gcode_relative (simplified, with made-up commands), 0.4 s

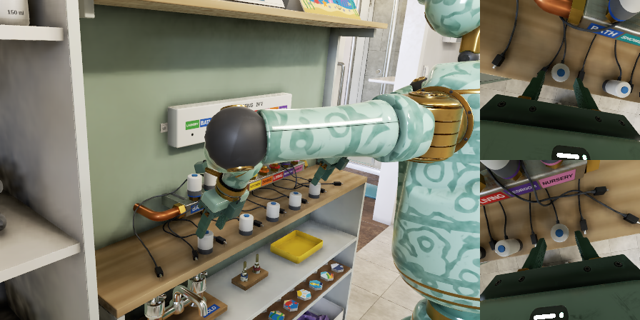R 500 -219 69, 43 0 -91, 1 -100 0, 56. L 498 298 69, 42 0 -91, 0 -100 0, 56. Base. Camera -116 923 515, 62 -73 -30, -75 -66 5

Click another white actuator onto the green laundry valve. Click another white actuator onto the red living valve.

T1 G91 G1 X14.5 Y0.4 Z-30.3
T2 G91 G1 X13.7 Y-0.3 Z-29.6
